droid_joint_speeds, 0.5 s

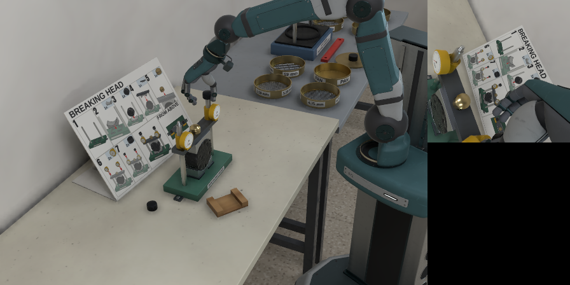R joints 57 10 101 39 -16, 352 -432 245, -19 0 -98, 71 -69 -14, 41, tips 15 19 125, 21 74 126, 4 75 125. Torso joints 546. Base. Camera 1176 681 1013, -51 -66 -56, -77 63 -5

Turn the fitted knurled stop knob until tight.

[0.01, -0.21, 0.34, -0.45, -0.59, 0.57, 0.000, 0.000, 0.000, 0.000, 0.000, 0.000, 0.000, 0.000, 0.000, 0.000, 0.000, 0.000, 0.000]
